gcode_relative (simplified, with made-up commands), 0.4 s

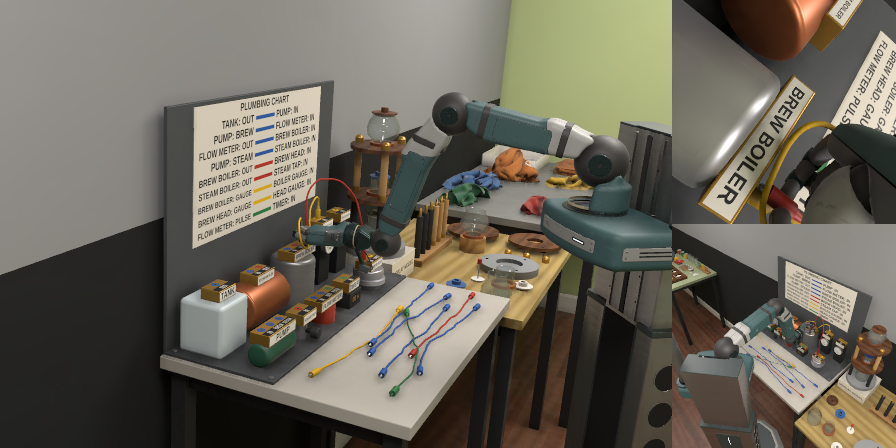R 616 -434 184, 31 -95 -6, 95 30 10, 1, tips 17 35 106, 18 57 108, 6 45 62. Base. Camera 1060 1523 777, -25 -93 -27, -97 24 6

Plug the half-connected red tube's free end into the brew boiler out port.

G91 G1 X-1.0 Y-0.1 Z0.9 A0.0 B0.0 C0.0 S0.0
